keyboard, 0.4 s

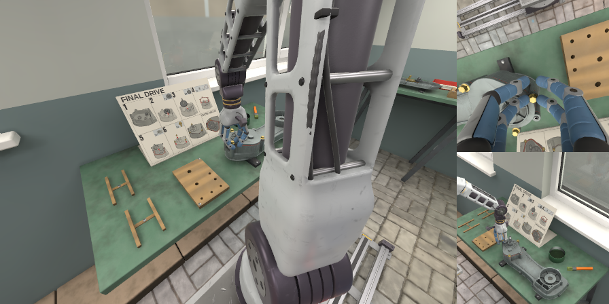R 23 366 491, 7 100 -4, -91 5 -42, 9, tips 18 -12 147, 18 13 147, -18 14 147, -18 -14 148. Base. Head -39 40. Camera 490, 0 64 77, 100 0 0

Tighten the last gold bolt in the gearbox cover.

> a8 f1 s1 i1 e28 j2 x9 thumb 0 12 -6 index 0 -17 -8 middle 0 -17 -8 ring 0 18 -9
